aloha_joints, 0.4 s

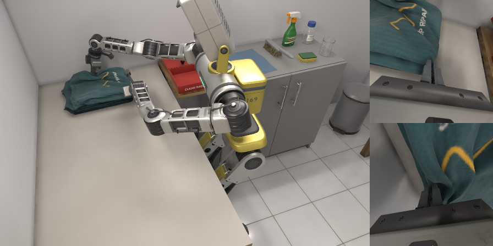R joints 69 42 -36 34 47 -79 -31, 597 -545 848, 29 -12 -95, -19 97 -18, 6. L joints 73 -19 -94 63 -111 32 7, 393 -339 844, 14 -78 -61, -98 -18 0, 3. Torso joints 335. Base. Camera 370 920 1748, -14 -72 -68, -98 20 -1
[1.274, -0.340, -1.644, 1.092, -1.934, 0.560, 0.128, 0.03, 1.208, 0.738, -0.620, 0.589, 0.824, -1.378, -0.546, 0.06, 0.335, 0.000, 0.000, 0.000]

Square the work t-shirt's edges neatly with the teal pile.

[1.274, -0.341, -1.645, 1.090, -1.933, 0.560, 0.128, 0.01, 1.244, 0.726, -0.624, 0.521, 0.816, -1.363, -0.584, 0.18, 0.334, 0.000, 0.000, 0.000]
